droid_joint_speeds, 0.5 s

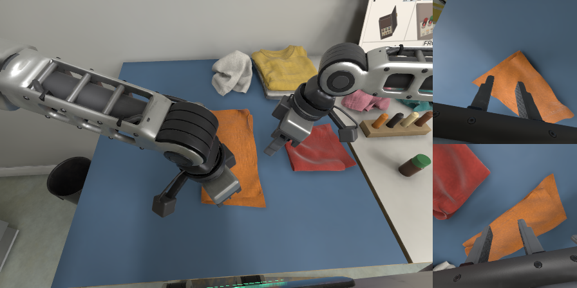R joints 82 57 -99 119 82 -63 5, 383 -163 148, 7 27 -96, -85 53 9, 44. L joints 87 16 -106 123 68 -69 52, 287 -26 144, 10 -19 -98, 86 50 -1, 37. Torso joints 443. Base. Head -5 55. Camera 112 -6 545, 57 -5 -82, -9 -100 0

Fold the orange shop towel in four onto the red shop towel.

[-0.13, -0.06, -0.14, 0.33, -0.43, 0.02, -0.13, 0.56, -0.02, 0.10, -0.18, -0.02, -0.10, 0.23, -0.76, 0.66, 0.000, 0.000, 0.000, 0.000, 0.00, 0.00]
